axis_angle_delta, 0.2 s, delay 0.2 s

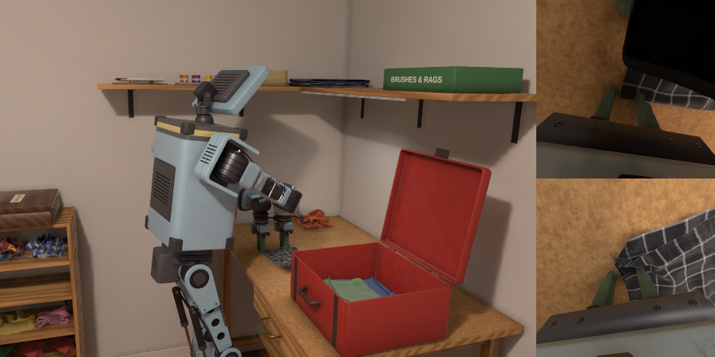R 432 74 13, 0 -3 -100, -19 -98 3, 36. L 320 94 13, -1 -3 -100, -18 -98 3, 35. Base. Camera -676 -1650 767, 50 84 -21, 86 -50 2

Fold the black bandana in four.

right position: -0.1 -0.4 -0.3; rotation: -0.01 0.38 -0.92 0.5; gripper: 2.7
left position: 0.1 -0.3 -0.4; rotation: -0.67 0.10 0.74 0.2; gripper: 2.7
base: 0.0 0.0 0.0
